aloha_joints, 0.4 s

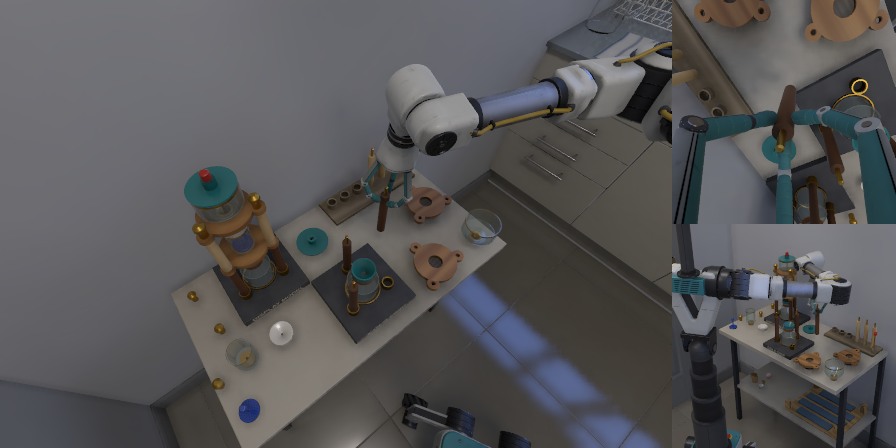R joints 64 76 -69 117 76 -86 -50, 503 -442 229, 10 -6 -99, 1 100 -6, 17, tips 0 -14 199, 13 8 199, -12 8 199. Torso joints 422. Base. Camera 395 33 835, 26 -50 -83, -92 -40 -4
[1.118, 1.334, -1.204, 2.042, 1.323, -1.505, -0.866, 0.10, 0.000, -0.014, 0.199, 0.013, 0.008, 0.199, -0.012, 0.008, 0.199, 0.422, 0.000, 0.000, 0.000]

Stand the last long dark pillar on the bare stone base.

[1.068, 1.302, -1.219, 2.321, 1.270, -1.552, -0.571, 0.01, 0.000, -0.003, 0.195, -0.004, -0.003, 0.192, 0.003, 0.000, 0.193, 0.422, 0.000, 0.000, 0.000]
